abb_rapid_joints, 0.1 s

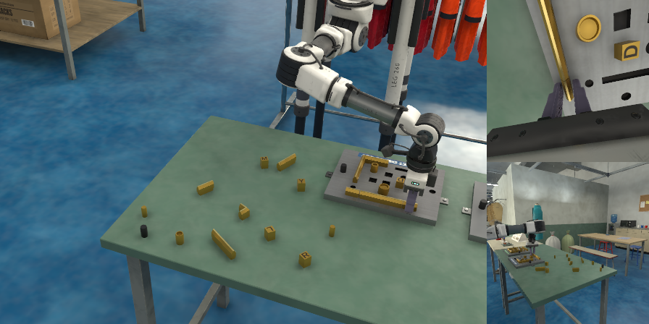R joints 13 95 -100 98 94 -80 -7, 668 301 34, 0 0 -100, -100 -1 0, 18. Torso joints 660. Base. Camera 1845 324 927, -76 -31 -57, -39 92 1
MoveAbsJ [13.0,95.5,-99.7,98.0,94.4,-79.9,-6.8], vmax, fine, tool0;
g_MoveTo 18.2;
Set_torso [659.7];
Set_base [0.0,0.0,0.0];

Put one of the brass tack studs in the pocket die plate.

MoveAbsJ [13.2,96.0,-98.9,98.2,94.9,-80.6,-6.8], vmax, fine, tool0;
Set_base [-0.2,0.0,0.0];
